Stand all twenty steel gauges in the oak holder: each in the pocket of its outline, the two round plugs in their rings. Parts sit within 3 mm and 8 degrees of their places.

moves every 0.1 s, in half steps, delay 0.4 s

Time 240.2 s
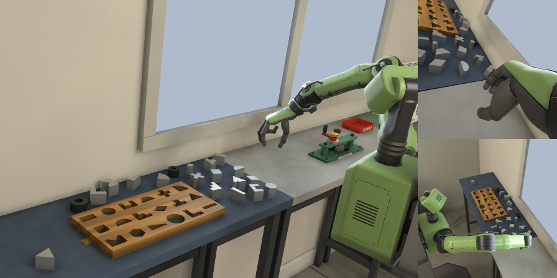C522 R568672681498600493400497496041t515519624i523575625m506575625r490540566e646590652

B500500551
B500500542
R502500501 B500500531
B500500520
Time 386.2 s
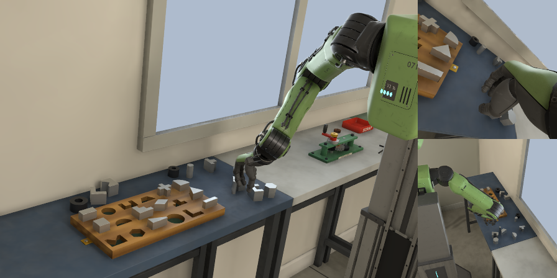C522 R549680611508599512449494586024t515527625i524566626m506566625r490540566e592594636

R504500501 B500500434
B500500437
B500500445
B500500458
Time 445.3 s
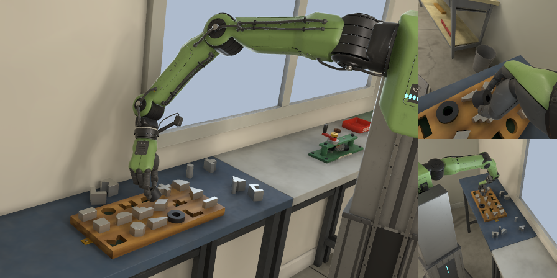C522 R481668565521598507479511403019t515523624i515570625m506545563r490543556e518563587

R449518509508514534500
R446518510511514535500
R444516509511514535500
R445514507511514535500
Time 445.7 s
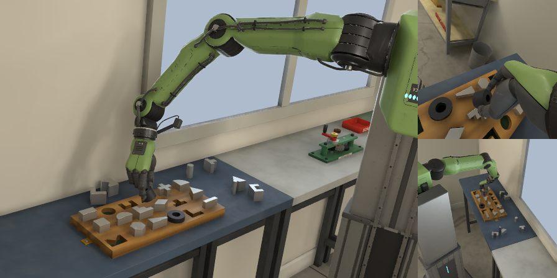C522 R475671566510599509474511404019t515523624i515570625m506545563r490543556e520565588

R448512506512514533500
R455508505511512531500
R465506505508510523500
R477502503506508516500
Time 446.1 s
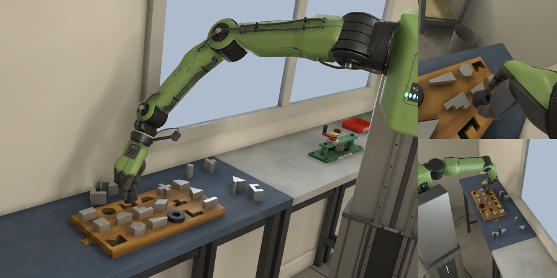C522 R463674568486598516461510408019t516523624i515570625m506545563r490543556e522570590

R489500500503504508500
hold
hold
hold
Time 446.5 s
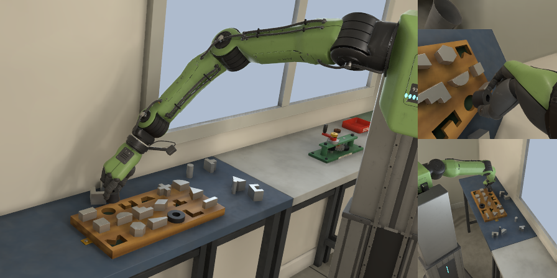C522 R453676570470592525452508413019t516523624i515570625m506545563r490543556e525575591

R500508504497502503500
R501518507492504503500
R503528508491502507500
R505532504494500508500
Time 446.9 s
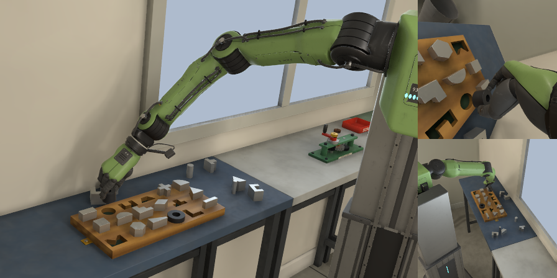C522 R452676570468591526451508413019t516523624i515570625m506545563r490543556e525575591

R504530502497500507500
R503524499500500506500
R503520499500500506500
R502516501
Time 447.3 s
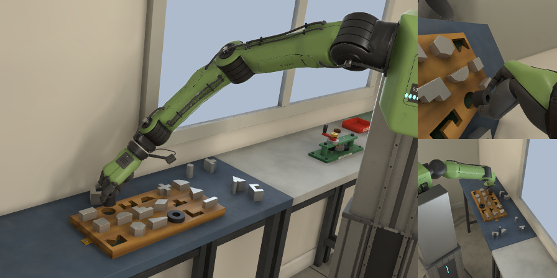C522 R453681571465591522449501414019t516523624i515570625m506545563r490543556e530584592

R500508500
hold
R503502499500500500500
hold
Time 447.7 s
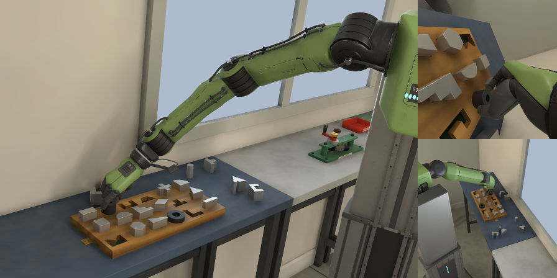C522 R453686571461590521449498414019t516523624i515570625m506545563r490543556e532590591

hold
R500496500
R500490500501500498500
R500488500
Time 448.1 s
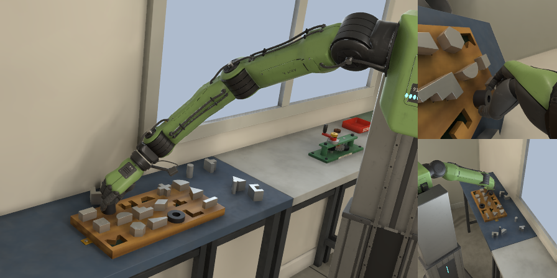C522 R453686571461589521449498414019t514524624i515570625m506545563r490543556e533591590

R498488499501500498500
hold
hold
hold
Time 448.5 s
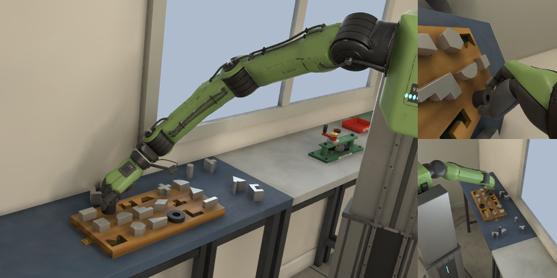C522 R453685571461590522449499414019t516523624i515570625m506545563r490543556e532590591

R503498499502500501500
R503500499504498502500
R503504499
R503506499
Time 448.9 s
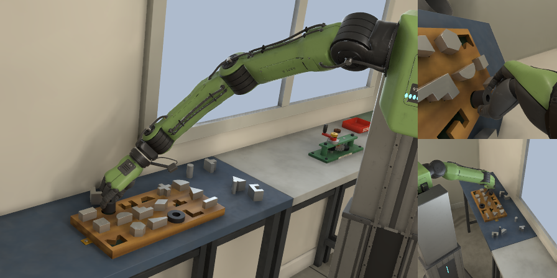C522 R453684571462590522449499414019t516523624i515570625m506545563r490543556e532589591

R500502500499500502500
R498500499
R503500499
hold
